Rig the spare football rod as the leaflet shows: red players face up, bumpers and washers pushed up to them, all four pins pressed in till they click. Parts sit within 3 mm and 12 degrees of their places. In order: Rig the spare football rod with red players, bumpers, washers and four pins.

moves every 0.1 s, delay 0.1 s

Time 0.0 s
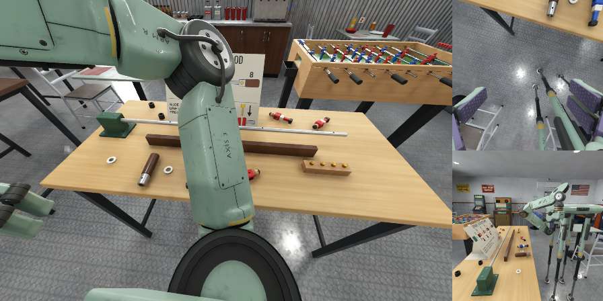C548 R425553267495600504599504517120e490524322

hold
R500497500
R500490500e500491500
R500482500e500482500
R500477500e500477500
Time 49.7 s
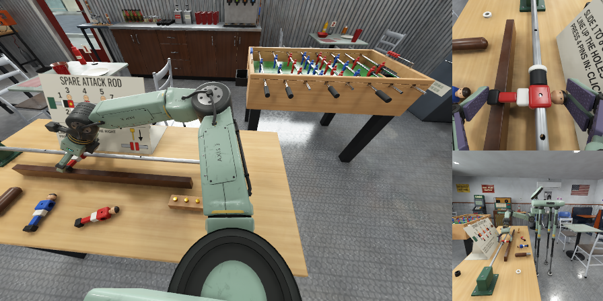C548 R359608344431572504509503600114e494553337

R456500504
R473500502
R489500501
hold
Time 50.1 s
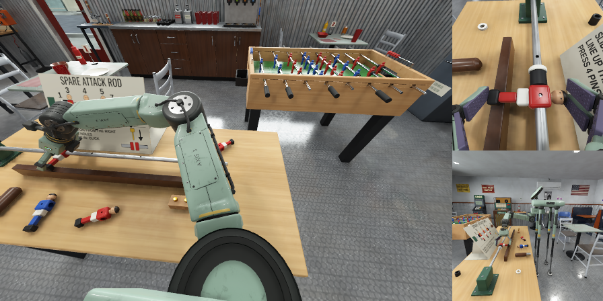C548 R344608345431572505509503600114e477558335

hold
R487500501
R474500502501500500500
R466501503502500500500
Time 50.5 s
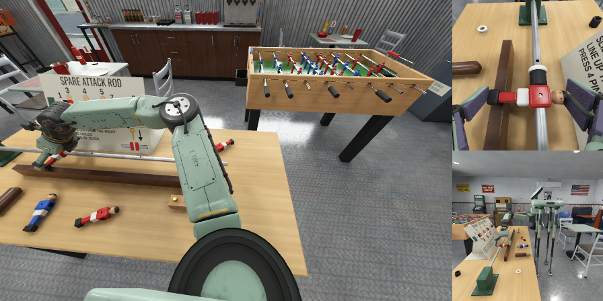C548 R341608346431572504509503600114e475559334

R465500503
R472500502
R482500502501500500500
R491500501
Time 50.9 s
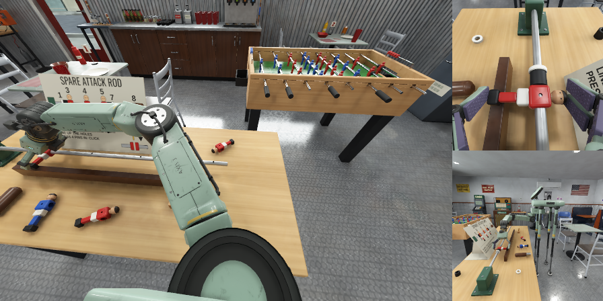C548 R328608347431572506509501600114e461563329

hold
hold
hold
R500500500500500500510
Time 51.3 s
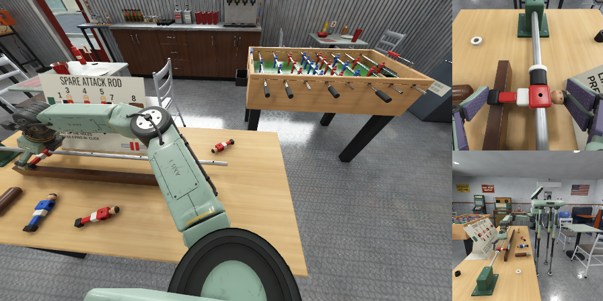C548 R327608347431572506509501600114e458563328

hold
hold
hold
R503492500
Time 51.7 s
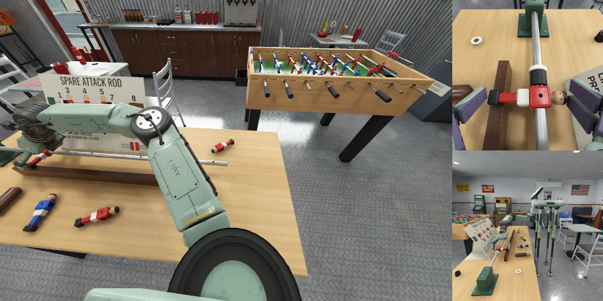C548 R327608347431572506509500600120e458563328

R509479499
R516470496500503500500
R523470491500507499500
R530477484500512498500
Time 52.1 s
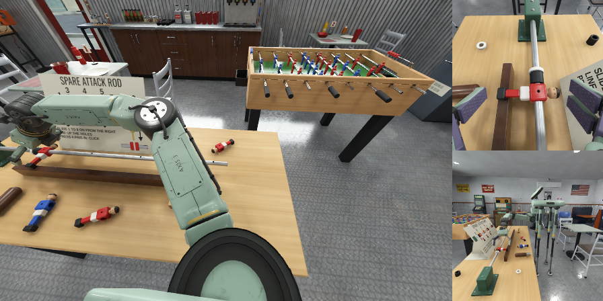C548 R331599346431572508512500599120e462558329

R538484476499515497500e532461500
R543491471499517497500e531477504
R545495469499517497500e528492507
R545496467499518497500e523504509
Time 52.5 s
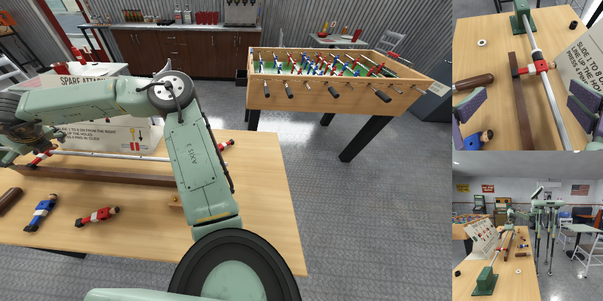C548 R348594335436574523534500594120e475544329

R544498468499517497500e515511509
R544500467498518497500e510513508
R544501467498518497500e504513506
R543502467498518497500e500510504
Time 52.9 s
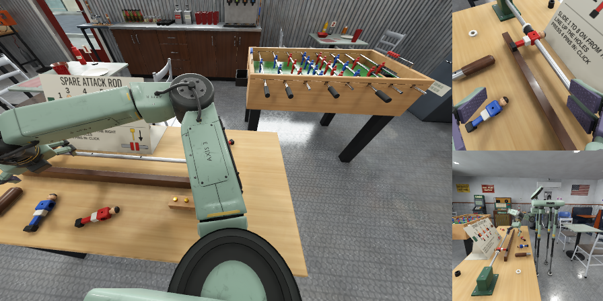C548 R366593322446576536556501583120e483547333

R545504466498518497500e499500500
R545506467498518497500
R544508467498518497500
R544511466498519497500
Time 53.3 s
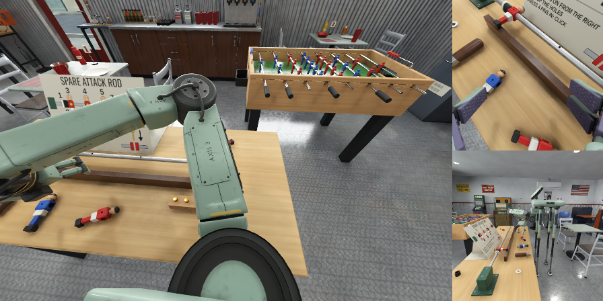C548 R385594308459578546575501566120e484547333

R543515467497520497500
R537519473497518498500
R527522481498515498500
R515519490498510498500
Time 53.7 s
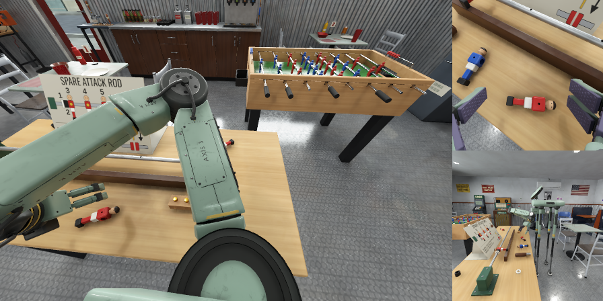C548 R401601296473581553590501544120e479543330

R506510495
hold
hold
hold
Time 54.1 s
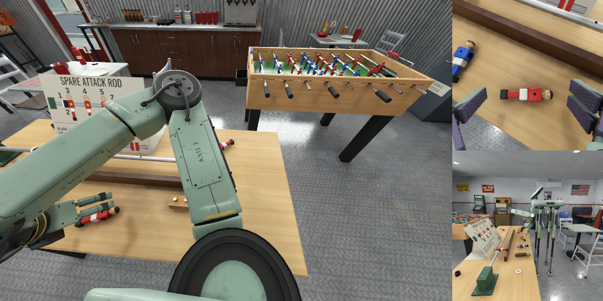C548 R404605294478582553592500538120e476544330

hold
R499511501
R498522501500501500500
R498527502
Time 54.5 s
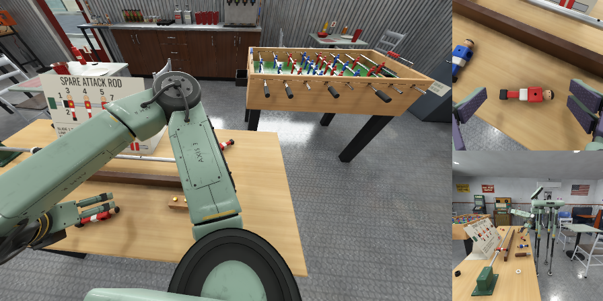C548 R404607294478582553592500538120e476545330

R498526502
R499523503
R499519502
R499513501
